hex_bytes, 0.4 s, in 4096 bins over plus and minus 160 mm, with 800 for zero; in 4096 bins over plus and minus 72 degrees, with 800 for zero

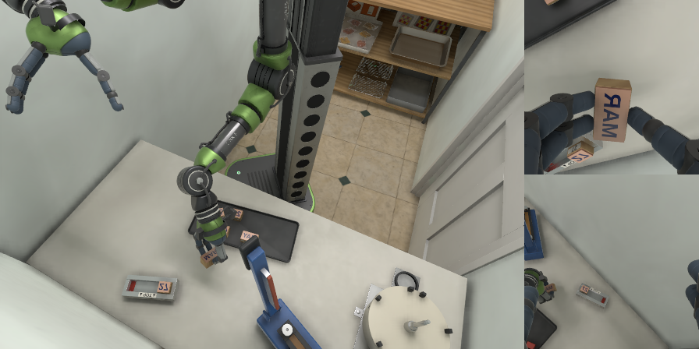R -330 354 380, 11 58 -80, -88 -31 -35, 126, tips 0 -75 146, 12 74 147, -12 74 147. L -137 804 264, -12 95 -28, 69 -13 -72, 26, tips 0 21 145, 12 -22 146, -12 -22 146. Base. Camera 896, 1 83 55, 100 -1 0

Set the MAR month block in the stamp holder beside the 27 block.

8008008008008008000008008008008008008008008008002EF6AC9538B889FAB4E9C800800800800800800800800800800800800
